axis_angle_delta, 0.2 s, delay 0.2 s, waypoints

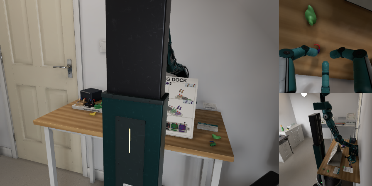R 416 -143 36, -14 7 -99, 23 97 4, 31, tips 0 -30 138, 18 10 137, -18 10 137. Base. Camera -767 -223 446, 92 29 -27, 31 -95 3

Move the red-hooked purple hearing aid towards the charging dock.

position: -0.3 -2.1 -0.3; rotation: 0.09 -0.20 -0.98 19.2; gripper: 3.0; thumb: 0.0 0.8 -0.1; index: 0.2 0.0 0.0; middle: -0.2 0.0 0.0
base: 0.0 0.0 0.0
